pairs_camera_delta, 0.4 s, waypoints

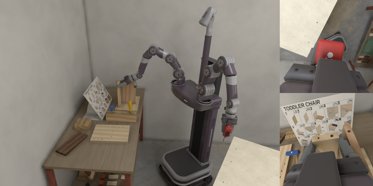R -197 -83 2125, -87 41 28, 8 -45 89, 70. L 610 265 1546, 0 89 45, -97 -11 22, 46. Base. Camera 1908, 0 -89 -45

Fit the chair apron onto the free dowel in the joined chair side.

R: position x=+0 y=-1 z=+0 grip=-10 | L: position x=-2 y=-1 z=-1 rotation rx=-0.1 ry=+0.0 rz=+0.0 grip=-10 | base forward=+0 left=+0 turn_left=+0.0
